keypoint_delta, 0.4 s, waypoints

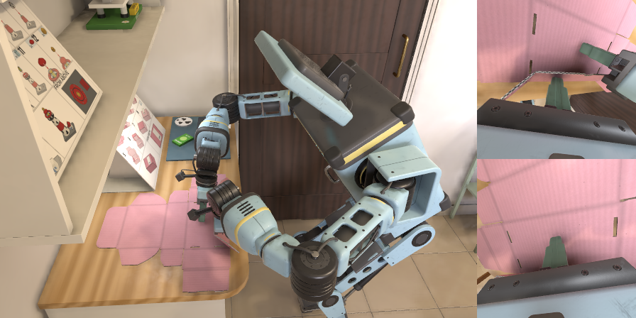R -120 899 924, -13 95 -28, -9 27 96, 0. L -50 859 848, -6 91 41, -3 -41 91, 0. Base. Camera 915, 0 58 81, 100 0 0

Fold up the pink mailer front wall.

R502512499504501499503503507 L550487502474497501472500493 B500500500
